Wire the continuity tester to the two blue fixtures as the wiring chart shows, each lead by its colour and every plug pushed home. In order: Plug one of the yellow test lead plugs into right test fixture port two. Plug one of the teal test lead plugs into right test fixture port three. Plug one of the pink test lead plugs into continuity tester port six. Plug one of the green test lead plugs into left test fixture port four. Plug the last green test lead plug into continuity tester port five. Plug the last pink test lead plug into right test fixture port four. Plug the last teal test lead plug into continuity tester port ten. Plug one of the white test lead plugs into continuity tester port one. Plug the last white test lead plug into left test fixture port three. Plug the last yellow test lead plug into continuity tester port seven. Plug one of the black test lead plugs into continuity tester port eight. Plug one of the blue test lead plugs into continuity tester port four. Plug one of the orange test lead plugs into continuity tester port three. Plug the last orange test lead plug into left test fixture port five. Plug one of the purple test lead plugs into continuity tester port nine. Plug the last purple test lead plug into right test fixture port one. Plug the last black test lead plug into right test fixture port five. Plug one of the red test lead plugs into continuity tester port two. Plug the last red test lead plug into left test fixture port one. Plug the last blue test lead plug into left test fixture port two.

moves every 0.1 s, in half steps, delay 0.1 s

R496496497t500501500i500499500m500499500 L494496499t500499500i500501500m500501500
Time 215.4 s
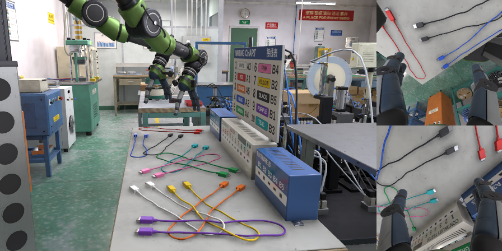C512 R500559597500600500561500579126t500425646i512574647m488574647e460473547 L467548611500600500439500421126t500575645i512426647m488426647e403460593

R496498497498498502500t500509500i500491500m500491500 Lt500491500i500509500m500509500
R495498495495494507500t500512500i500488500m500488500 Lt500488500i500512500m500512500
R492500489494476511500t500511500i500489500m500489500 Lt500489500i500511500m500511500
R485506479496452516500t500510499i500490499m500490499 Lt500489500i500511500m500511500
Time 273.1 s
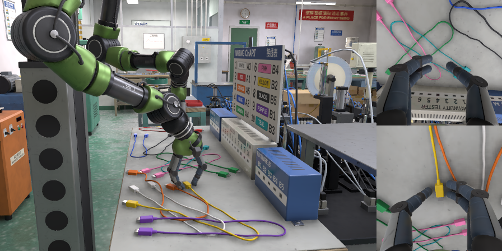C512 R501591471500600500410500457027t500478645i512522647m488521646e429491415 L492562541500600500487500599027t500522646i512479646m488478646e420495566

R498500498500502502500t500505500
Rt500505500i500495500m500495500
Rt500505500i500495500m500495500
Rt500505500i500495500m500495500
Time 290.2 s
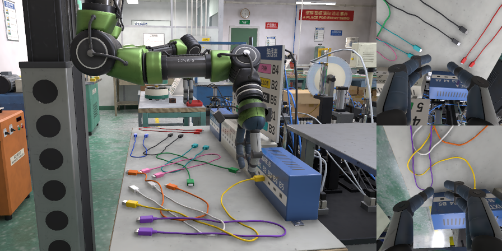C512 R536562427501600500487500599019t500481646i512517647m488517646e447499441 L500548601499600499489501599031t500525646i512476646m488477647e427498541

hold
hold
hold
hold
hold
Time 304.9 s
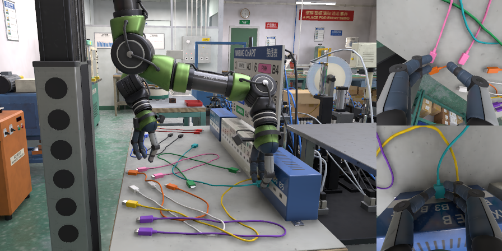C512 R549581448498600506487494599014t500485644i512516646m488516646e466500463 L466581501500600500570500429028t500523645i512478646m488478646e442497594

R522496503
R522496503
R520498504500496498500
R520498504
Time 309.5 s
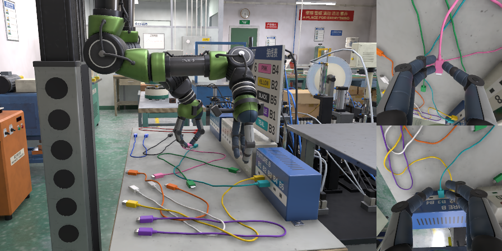C512 R537562447501600499488501599024t500479645i512520647m488520647e448500462 L503575519494600495590507542010t500514644i512486646m488487646e438499583

L585496545498400498500t500476487i500523489
L582496540498400498500
L576498535498400500500
L569500528498402502500
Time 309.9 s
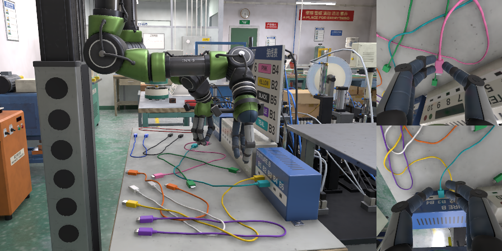C512 R537562447501600499488501599024t500479645i512520647m488520647e448500462 L517574526499600491555508583010t500514644i512486646m488487646e444500574

L560502521500406504500
L548504518501416506500
L532510516503432506500
L518512514505450505500
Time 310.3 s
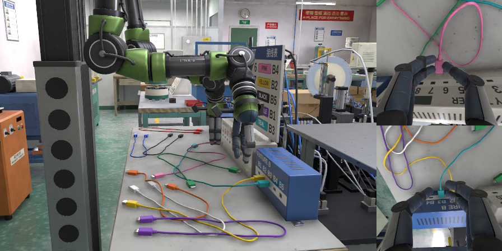C512 R537562447501600499488501599024t500479645i512520647m488520647e448500462 L527575529501600490507510599010t500514644i512486646m488487646e454500566

L509510511504470502500
L503506506
hold
hold
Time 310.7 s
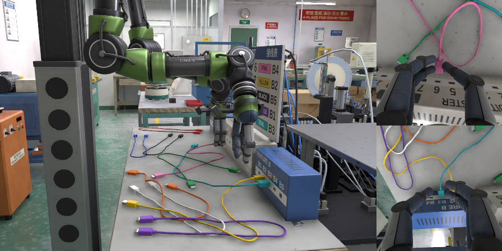C512 R537562447501600499488501599024t500479645i512520647m488520647e448500462 L528577531501600492490508599010t500514644i512486646m488487646e459499563

hold
L500500500
L508504501498502500500
L516510502498506500500
L522516503496508500500
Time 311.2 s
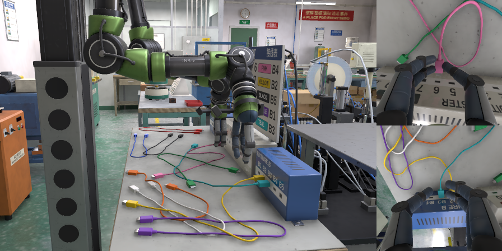C512 R537562447501600499488501599024t500479645i512520647m488520647e448500462 L529577531501600492490508599010t500514644i512486646m488487646e459499563

L526518503496508502500
L526514503496506500500
L524510505496504500500
L520504504t500476488i500524488m500524488
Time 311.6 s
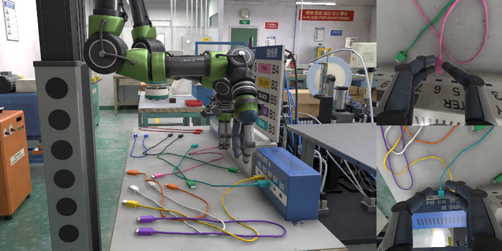C512 R537562447501600499488501599024t500479645i512520647m488520647e448500462 L533580531500599490494510599010t500514644i512486646m488487646e463498562

L514500504
L512500503
L512500503
L516500502
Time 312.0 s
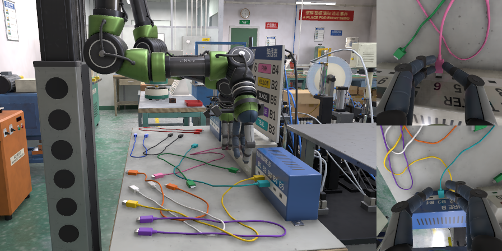C512 R537562447501600499488501599024t500479645i512520647m488520647e448500462 L536581532500599489495511599010t500514644i512486646m488487646e465497561

L518498502
L518498502
L518498502
L518498502
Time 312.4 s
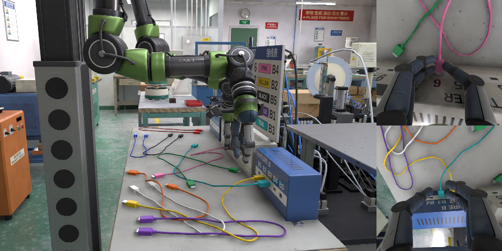C512 R536562447501600499488501599024t500479645i512520647m488520647e448500462 L538581532500599489495511599010t500514644i512486646m488487646e467497560

hold
L516498502
L518498502
L518498502
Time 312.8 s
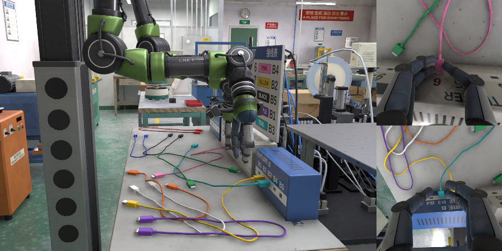C512 R536562447501600499488501599024t500479645i512520647m488520647e448500462 L539581532499599489495511599010t500514644i512486646m488487646e468497560

L518500502
L516498502
L516498502
Lt500474486i500522490m500522489
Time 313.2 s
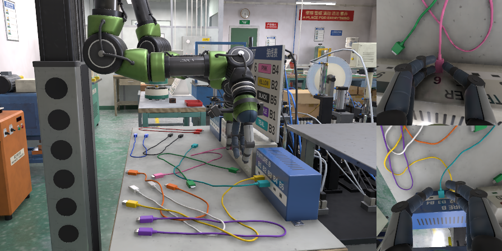C512 R536562447501600499488501599024t500479645i512520647m488520647e448500462 L540581532499599489495511599010t500514644i512486646m488487646e469496560

hold
hold
R504500482502500500500 L508498501t500487494i500512495m500512495
R505500458 L500498500t500501500i500501500m500501500
R506500430 L498498500t500502500i500499500m500499500
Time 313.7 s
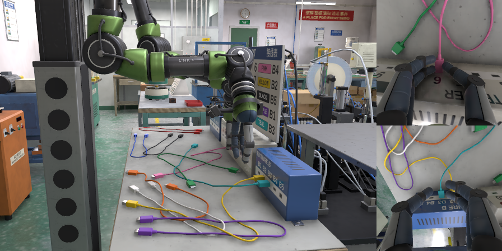C512 R536562446501600500488501599024t500479645i512520647m488520647e448500462 L540580532500599489495511599011t500514644i512485646m488487646e469496560

R507498412498502500500 Li500499500m500499500
R507498410498502500500 L498494502
R504498418498500500500 L498486500
R501498444 L496474500
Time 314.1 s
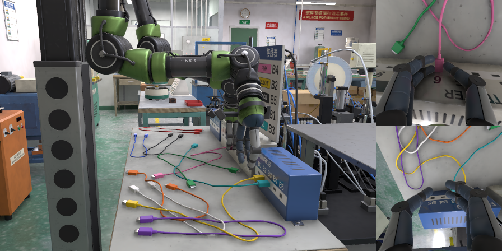C512 R538562434500600500489500599024t500479645i512520647m488520647e450500464 L540580532500599489495511599015t500516644i512483647m488485647e468497560

L496464500i500501499
L492458501
R498498498 L486454500500502500500t500499500
L476456495502510502500t500501501i500499501m500498500
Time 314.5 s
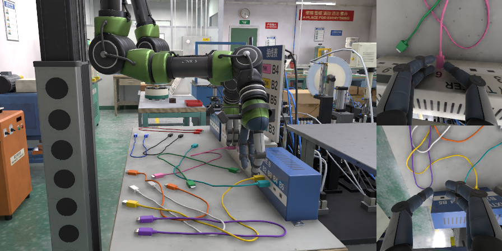C512 R538562427500600500488500599024t500479645i512520647m488520647e452500464 L540576532501599489495511599015t500516644i512484646m488485646e466497561

L470458484504520502500t500502501i500498501
L468460466508532503500t500503501m500498500
L473466442510536501500t500502501m500498500
L487486408504524498500
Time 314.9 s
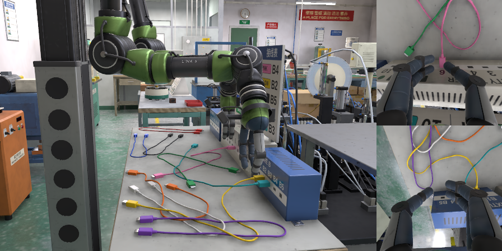C512 R538562427500600500488500599024t500479645i512520647m488520647e452500464 L536569530499600491504509599017t500517645i512483647m488483646e463498562

L502510381501508492500t500501501
L509532378504500482500
L511544389511504477500
L510550421512524483500
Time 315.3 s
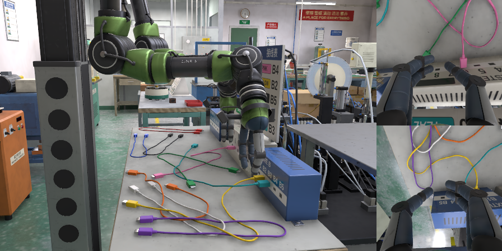C512 R538562427500600500488500599024t500479645i512520647m488520647e452500464 L535569514502600494513506599020t500519646i512482647m488482646e467496554

L508552453511544495500
L509552479505548507500
L509546495502542514500
L508530501501528512500
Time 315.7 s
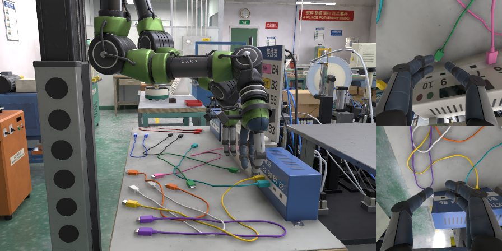C512 R538562426500600500488500599024t500479645i512520647m488520647e452500464 L537578503506600500530499595020t500519646i512482647m488482646e472492545

L504516502
hold
hold
hold
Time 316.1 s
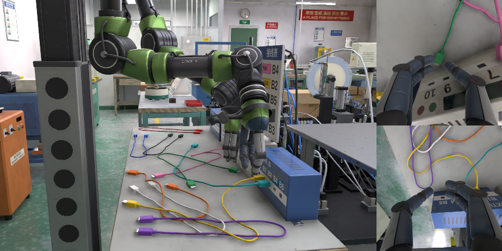C512 R538562427500600500488500599024t500479645i512520647m488520647e452500464 L538582503501600500542500591020t500519646i512482647m488482646e474491543

hold
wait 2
R498498504
hold
L498498504
